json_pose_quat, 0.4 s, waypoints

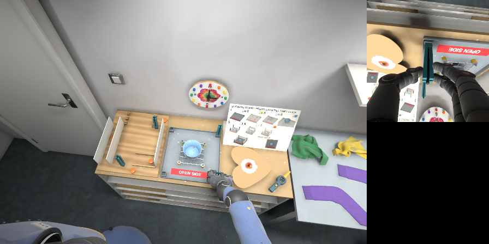R 523 -645 144, 56 2 -83, -2 100 1, 17, tips 0 -20 176, 15 20 178, -15 19 178. Base. Camera 131 -499 1312, 52 6 -85, 11 -99 0
{"arm": {"position": [0.523, -0.645, 0.144], "rotation": [0.291, -0.007, 0.957, 0.008], "gripper": 0.017, "thumb": [0.000, -0.020, 0.176], "index": [0.015, 0.020, 0.178], "middle": [-0.015, 0.019, 0.178]}, "base": [0.000, 0.000, 0.000]}

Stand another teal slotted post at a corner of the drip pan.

{"arm": {"position": [0.523, -0.646, 0.134], "rotation": [0.292, -0.007, 0.956, 0.008], "gripper": 0.003, "thumb": [0.000, 0.001, 0.167], "index": [0.015, 0.000, 0.170], "middle": [-0.015, 0.002, 0.171]}}
